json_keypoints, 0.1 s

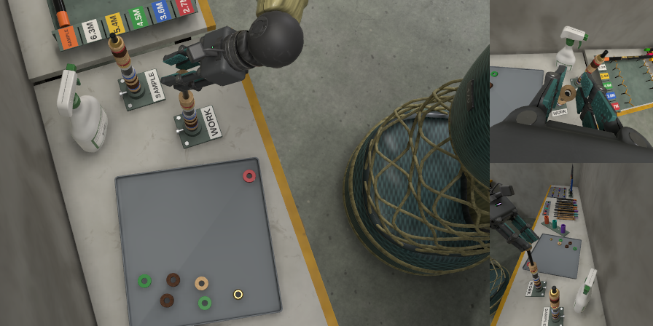R 768 39 348, 71 0 -71, 0 -100 0, 29. Camera 642 452 1371, -1 -24 -97, -100 -8 2
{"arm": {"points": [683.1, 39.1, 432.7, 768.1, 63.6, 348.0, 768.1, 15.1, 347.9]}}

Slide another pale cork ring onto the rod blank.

{"arm": {"points": [684.3, 38.8, 426.5, 769.3, 49.2, 341.8, 769.3, 28.9, 341.7]}}
